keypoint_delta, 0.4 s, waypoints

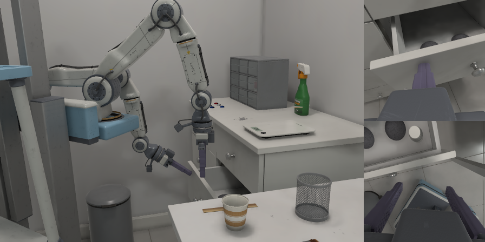R 60 443 1069, 0 100 0, -10 0 -99, 80. L 12 564 1321, 82 58 3, 3 0 -100, 0. Camera 692, -1 24 97, 100 3 0

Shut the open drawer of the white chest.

R501500500499501500499501500 L589507519510486506508486506
